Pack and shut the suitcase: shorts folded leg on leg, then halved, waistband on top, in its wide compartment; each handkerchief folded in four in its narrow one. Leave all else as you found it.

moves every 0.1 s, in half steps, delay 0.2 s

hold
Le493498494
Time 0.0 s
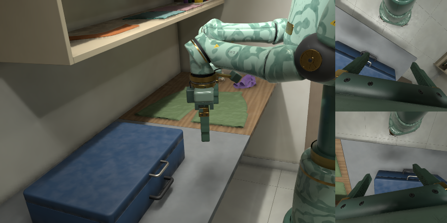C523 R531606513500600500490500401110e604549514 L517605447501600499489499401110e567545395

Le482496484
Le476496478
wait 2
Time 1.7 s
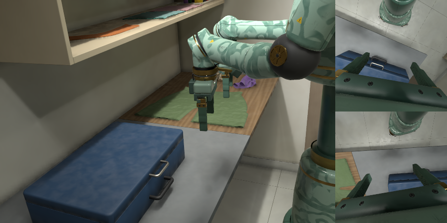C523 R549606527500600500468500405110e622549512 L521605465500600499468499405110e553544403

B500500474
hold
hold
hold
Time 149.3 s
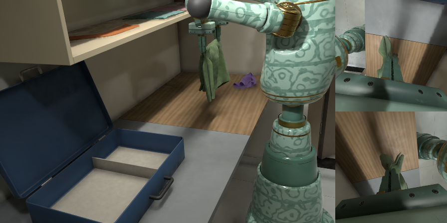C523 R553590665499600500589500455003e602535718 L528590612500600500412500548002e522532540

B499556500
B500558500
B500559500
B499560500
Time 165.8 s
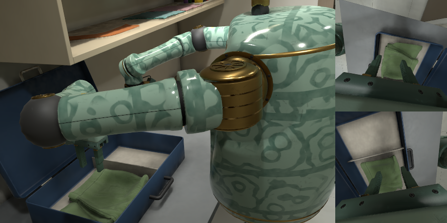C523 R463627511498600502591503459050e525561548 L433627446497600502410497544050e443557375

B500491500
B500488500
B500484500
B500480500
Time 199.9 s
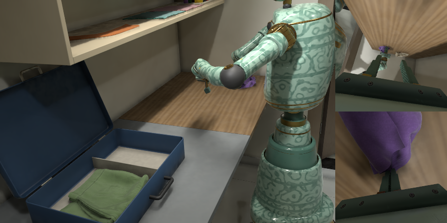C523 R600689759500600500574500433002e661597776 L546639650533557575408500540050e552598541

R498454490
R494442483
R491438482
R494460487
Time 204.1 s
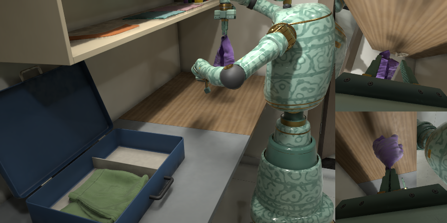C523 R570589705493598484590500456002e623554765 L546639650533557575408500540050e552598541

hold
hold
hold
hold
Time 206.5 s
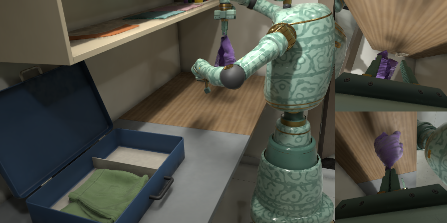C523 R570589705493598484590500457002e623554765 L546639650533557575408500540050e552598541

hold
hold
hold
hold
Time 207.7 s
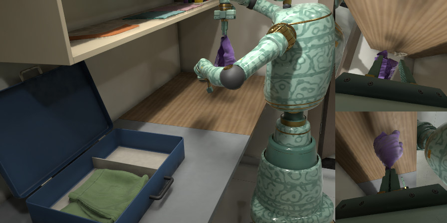C523 R570589705493598484590499457002e623554765 L553639657525556579405500530040e552599542

L564494560510472498500
L563492559510474498500
L539494539506482499500
L512496516
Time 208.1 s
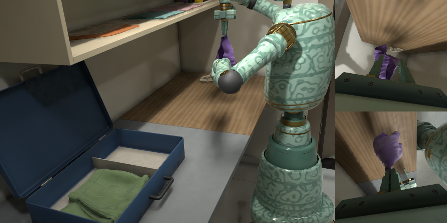C523 R570589705493598484590499457002e623554765 L565639668512551585401500514040e551609549

hold
hold
hold
hold
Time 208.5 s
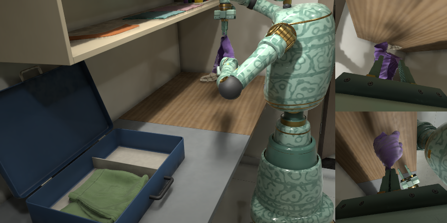C523 R570589705493598484590500457002e623554765 L567638670509550586401500510040e551612551

hold
L500502513505512497490
L498504528512526492500
L495502536514530491500
L490502536513528494500
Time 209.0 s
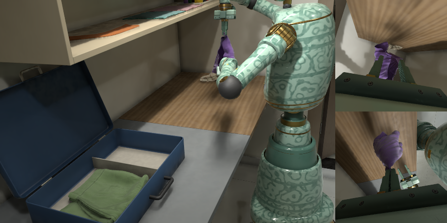C523 R570589705493598484590500457002e623554765 L567639673518546587402502520030e549610554

L489504534513528494500
L491502533513528494500
L493500532514530493500
L495500531514530493500
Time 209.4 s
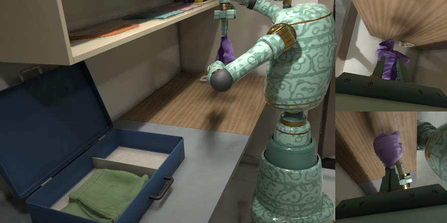C523 R570589705493598484590500457002e623554765 L565640680536538585407504537030e544610563

L496500533514530493500
L496500533514530493500
L493502532514530493500
L492502530514528491500
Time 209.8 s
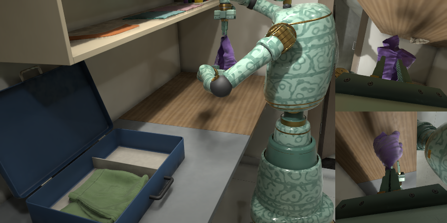C523 R570589705493598484590500457002e623554765 L564640687556527578418503558030e545619575

L492502530512528492500e507522581
L493502528513528494500e510520582
L497502517507518497500e508510554
hold
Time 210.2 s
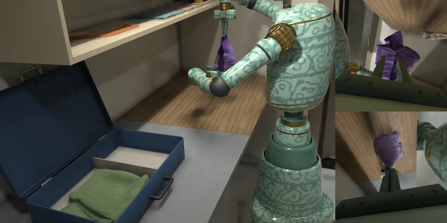C523 R570589705493598484590500457002e623554765 L562641693574516566433501574030e547624592

hold
hold
hold
hold
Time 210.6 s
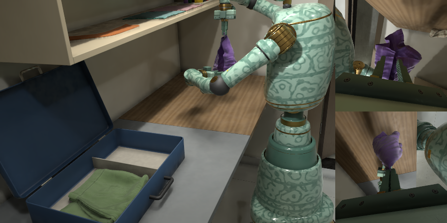C523 R570589705493598484590500457002e623554765 L562641695577514562437500578030e547624595

hold
hold
hold
hold
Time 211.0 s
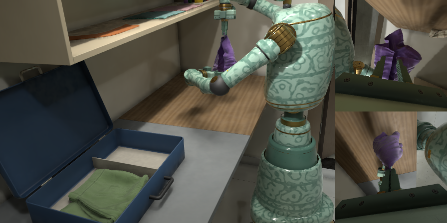C523 R570589705493598484590500457002e623554765 L561641695577514562437501578030e547624595

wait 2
R502500499500512500500 L501498502500490500496e510514484
R502500499500522500500 L502496504500480500500e519526471
R502498499500526500500 L502496504501476502500
R502498499500526500500 L500496504501476502500
R500498500500526500500 L500498504500476500500
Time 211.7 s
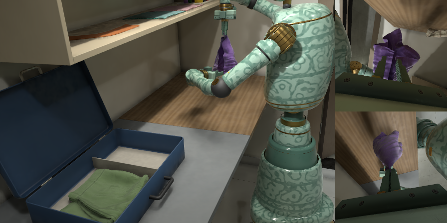C523 R570590705491598484585499448002e624553765 L562640695571514569430501572026e550628590

R500500500500526500500 L500496504502476499500
R502500499500526500500 L499496503502476499500
R502498499500526500500 L499496503500476500500
R502498499500526500500 L500498504500476500500
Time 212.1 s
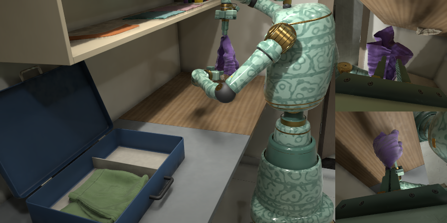C523 R570590705488598486573500432002e625551765 L561640697557514581418500558026e553631583

R500500500502526499500 L499500503500476500500
R500498500500526500500 L499498503500478500500
R501498497500524500500 L501496502500478500500
R502498499500524500500 L499496503500476500500
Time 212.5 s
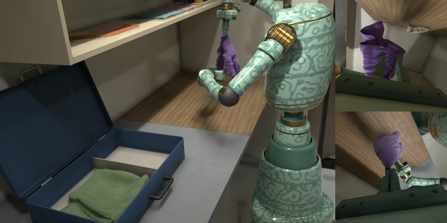C523 R570590705486598489559500419002e626548764 L561640697542514590410500543026e555632577

R502500499500526500500 L499498503500476500500
R502500499500526500500 L498498501500476500500
R500500500500526500500 L500496500500478500500
R500498500500524500500 L500496500500480500500
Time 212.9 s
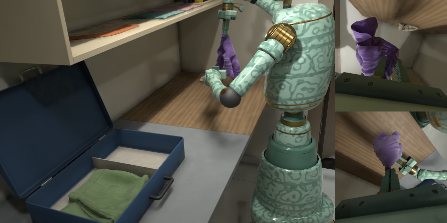C523 R570590705484598492542500409002e627545763 L561640698526514596404500526026e555630573

R502498499500522500500 L501494502500480500500
R502500499502516499500 L500496500500484500500
hold
L497500499
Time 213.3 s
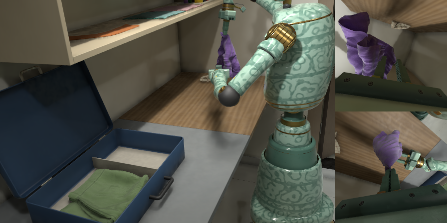C523 R570590705483598495526500404002e628542762 L561639698511514598401500512026e558634572

hold
hold
hold
R502498499 L500500500
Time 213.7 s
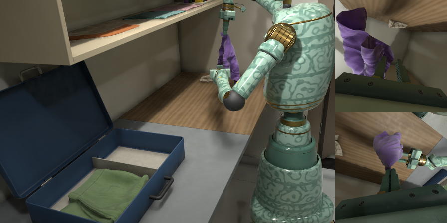C523 R570590705483598496525500403002e627542762 L560639698510514598400500510026e559634572

hold
hold
hold
hold
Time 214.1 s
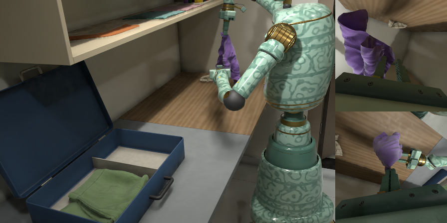C523 R570590705483598496525500403002e627542762 L560639698510515598400500510026e559634572

hold
hold
hold
hold
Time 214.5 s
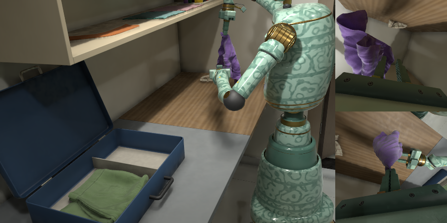C523 R570590705483598496525500403002e627542762 L560639698510514598400500510026e559634572

hold
hold
hold
hold
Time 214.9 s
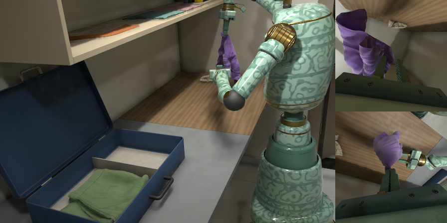C523 R570590705483598496525500403002e627542762 L560639698510514598400500510026e559634572

hold
hold
L498502523502500499503
L494506549
L498506556
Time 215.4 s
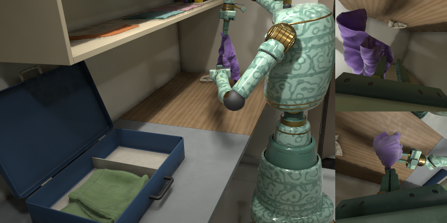C523 R570589705483598496525500403002e627542762 L560639700510514599400500510029e559635574

L502506550
L504506547
L504504542
L504502527
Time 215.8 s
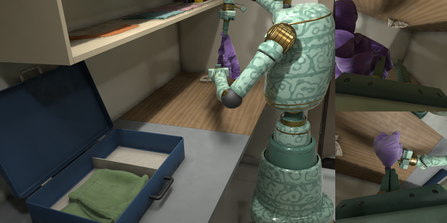C523 R570589705483598496525500403002e627542762 L560641711510514599400500510029e559636585

hold
hold
hold
hold
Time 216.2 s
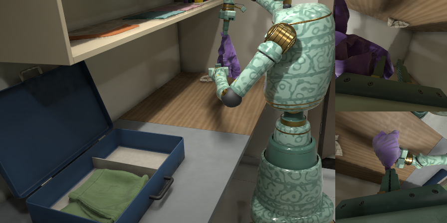C523 R570589705483598496525500403002e627542762 L560641715510514599400500510029e559637589

L500500500
hold
hold
hold
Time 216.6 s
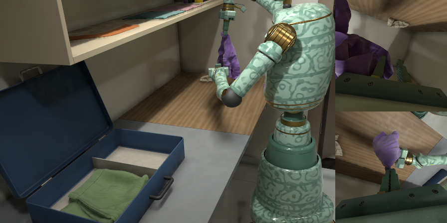C523 R570590705483598496525500403002e627542762 L560641715510514599400500510029e559637589

hold
hold
hold
hold
